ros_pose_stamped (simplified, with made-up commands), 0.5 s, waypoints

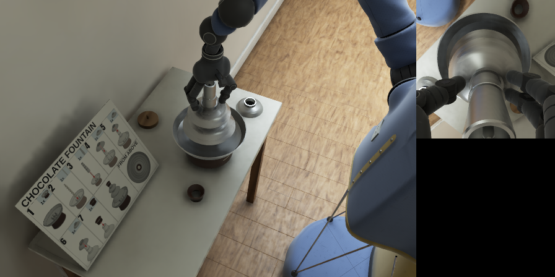R 659 -10 256, 3 1 -100, 78 62 2, 58, tips 0 -41 176, 15 39 178, -15 40 178. Base. Camera 383 846 1169, 20 -60 -77, -95 -32 1
pose: {position: {x: 0.6589, y: -0.0102, z: 0.2556}, orientation: {x: 0.435, y: 0.900, z: 0.009, w: 0.010}}
gripper: {position: 0.0584}
thumb: {thumb_x: 0.0000, thumb_y: -0.0413, thumb_z: 0.1760}
index: {index_x: 0.0152, index_y: 0.0394, index_z: 0.1779}
middle: {middle_x: -0.0152, middle_y: 0.0398, middle_z: 0.1781}
base: {forward: 0.0000, left: 0.0000, turn_left: 0.000}

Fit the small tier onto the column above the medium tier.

pose: {position: {x: 0.6583, y: -0.0100, z: 0.2850}, orientation: {x: 0.435, y: 0.900, z: 0.009, w: 0.010}}
gripper: {position: 0.0592}
thumb: {thumb_x: 0.0000, thumb_y: -0.0425, thumb_z: 0.1761}
index: {index_x: 0.0152, index_y: 0.0397, index_z: 0.1778}
middle: {middle_x: -0.0152, middle_y: 0.0402, middle_z: 0.1782}
